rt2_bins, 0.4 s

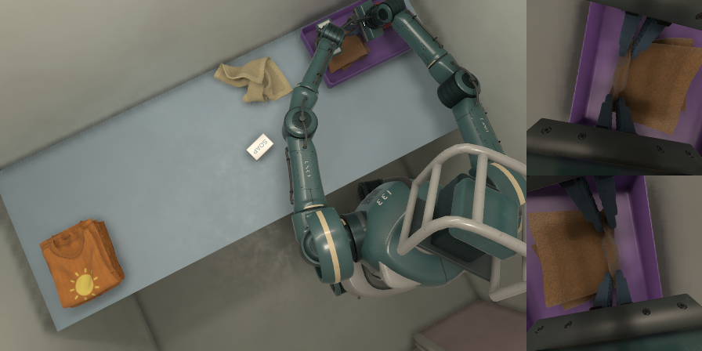R 689 -111 839, 27 28 -92, 92 21 33, 8. L 675 -22 843, 37 -21 -91, -92 -19 -33, 8. Base. Camera 129 351 2061, 13 -4 -99, -25 -97 0

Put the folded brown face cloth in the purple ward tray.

0 129 128 127 129 128 128 245 129 129 128 128 128 129 246 128 128 128
